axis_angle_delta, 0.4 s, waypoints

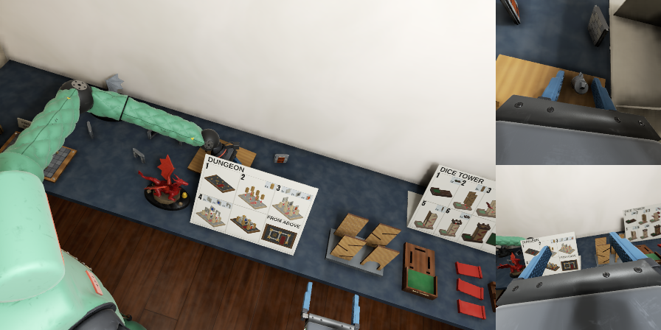R 561 -482 1221, 87 49 -7, 49 -87 4, 110. L 868 91 832, 28 -66 -70, -92 -39 0, 52. Base. Camera 99 -442 2187, 49 32 -81, 68 -72 13

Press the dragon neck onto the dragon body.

right position: 0.1 0.0 0.0
left position: 0.0 -0.1 0.0; rotation: 0.86 0.51 0.06 0.1; gripper: 0.2
base: 0.0 0.0 0.0
